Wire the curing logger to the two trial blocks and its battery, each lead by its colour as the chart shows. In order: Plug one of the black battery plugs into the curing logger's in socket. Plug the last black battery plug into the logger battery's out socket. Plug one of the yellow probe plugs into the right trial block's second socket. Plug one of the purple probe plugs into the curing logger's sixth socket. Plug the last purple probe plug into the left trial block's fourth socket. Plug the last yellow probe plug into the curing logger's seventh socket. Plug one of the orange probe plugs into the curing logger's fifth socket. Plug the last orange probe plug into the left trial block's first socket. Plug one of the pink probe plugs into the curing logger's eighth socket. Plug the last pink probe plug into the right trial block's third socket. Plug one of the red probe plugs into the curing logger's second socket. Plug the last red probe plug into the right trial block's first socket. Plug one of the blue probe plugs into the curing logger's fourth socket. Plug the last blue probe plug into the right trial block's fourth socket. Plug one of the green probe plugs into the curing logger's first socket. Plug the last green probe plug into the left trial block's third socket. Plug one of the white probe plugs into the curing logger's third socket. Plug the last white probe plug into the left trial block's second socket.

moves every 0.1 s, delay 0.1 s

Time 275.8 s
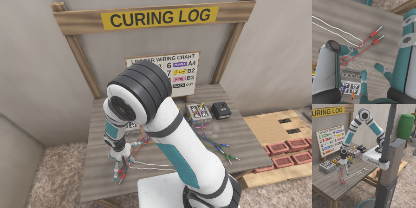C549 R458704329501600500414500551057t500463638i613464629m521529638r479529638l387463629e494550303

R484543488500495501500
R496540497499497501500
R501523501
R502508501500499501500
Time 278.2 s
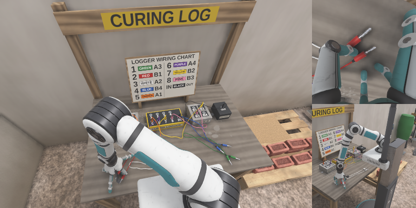C549 R442740322500600500411500545057t500463638i613464629m521529638r479529638l387463629e471581308

R516499492
R515499493t500502498m499499498r501499498
R507500497t500505495m497496495r503496495
R497502501t500508495m495493495r505493495
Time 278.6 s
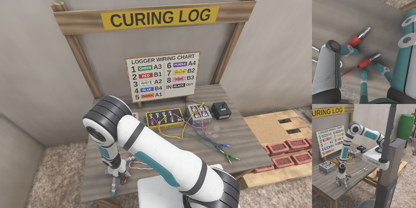C549 R447740320500600500411500545057t500464638i613464629m521529638r479529638l387463629e471579307

R495504502t500509497m494492497r506492497
R498504501t500507499m494491499r506491499
R500502500m497495500r503496500
R502502499t500503500m497495499r503496499
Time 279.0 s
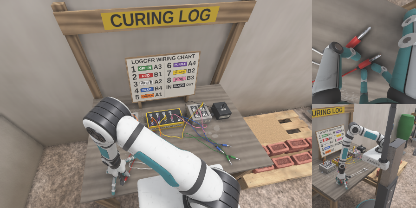C549 R446742320500600500411500545035t500475632i613464629m515521633r485521633l387463629e471581308

Rt500503500m497497499r503496499
Rt500501500m499500500r501500500
Rt500503499i498500502m499498499r501498499l502501502
Rt500505497i496501504m497496497r502497497l506502505
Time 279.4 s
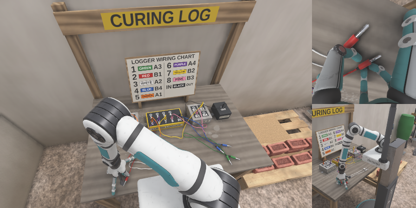C549 R446743320500600500411500545026t500478632i613464629m512516632r488517632l387463629e470581308

Rt500506496i494502505m497495497r503496497
Rt500505497i494502505m497496497r503496497l506502505
Rt500503499i494502505r502497499l506502505
Rt500502500i494502505
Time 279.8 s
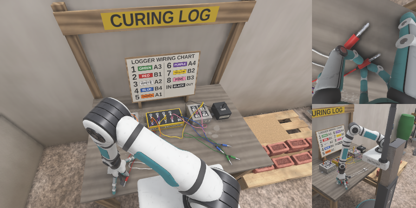C549 R446743320500600500411500545016t500484629i608465633m509512629r490513629l389464631e470581308

Rt500502500m499498500r501498500l506502505
Ri494502505
R501499500500500500500t500502499i494502505r502498499
Rt500503499m498497499l506502505
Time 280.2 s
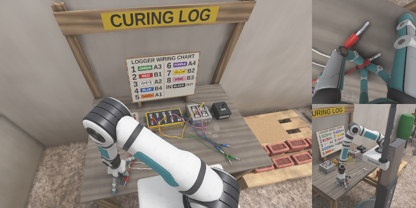C549 R446742320500600500411501545014t500485629i607465635m508512630r491512630l390464631e470581308

R501500499i494502505r502497499l506502505
Rl506502505
Rt500503499i494502504
Ri498501502m498496498
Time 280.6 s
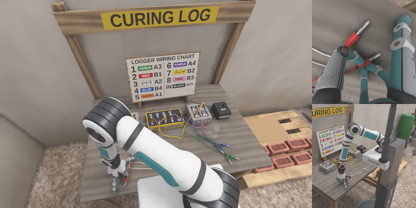C549 R446742320501600499411501545013t500486630i605466636m508512631r492512631l391465633e470581308

R500502500501500501500i500500501m498497498l505502504
R500503500t500500501i502499499m500499500r500499500l501500500
R500503499t500497503i508498493m502501502r498501502l496499496
Rt500500501i506499495m500499500r500499500l497500498
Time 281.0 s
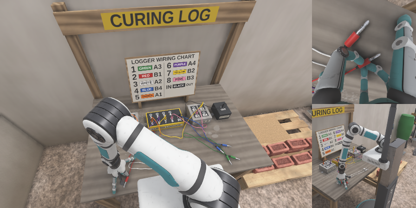C549 R446742320501600500411501545012t500486630i606465635m508512631r492512631l391464633e470581308

Rt500503498i501500499m498497498r501497498l502502503
Rt500506496i495502504m497495497r503496497l506502505
R501500500500500501500i494502505l506502505
Ri494502505l506502505
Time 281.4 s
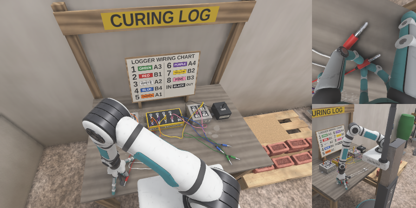C549 R446743320501600500411500545013t500485631i610464632m508511631r492511631l388464630e470582308

Ri494502505r502496498
Ri494502505
Rt500505497
hold
